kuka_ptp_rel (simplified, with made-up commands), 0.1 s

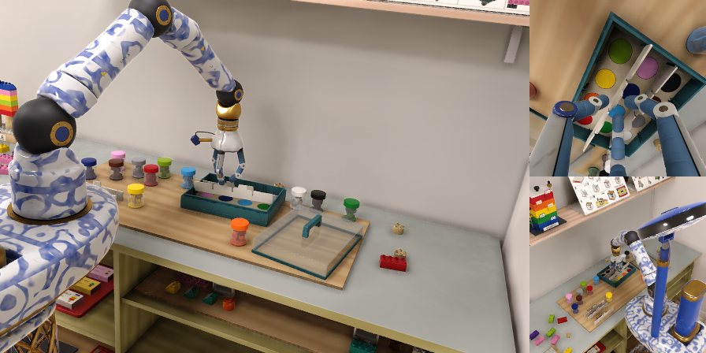R joints 12 46 -7 88 5 47 -25, 563 -156 101, 0 -2 -100, 100 8 0, 25, tips 0 -23 146, 16 10 146, -17 10 146. Torso joints 577. Base. Camera -629 -697 625, 88 31 -36, 36 -93 10

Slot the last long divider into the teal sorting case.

PTP_REL {A1 1.08, A2 -0.33, A3 0.13, A4 0.33, A5 0.10, A6 0.05, A7 -1.08}
GRIP(41.7)
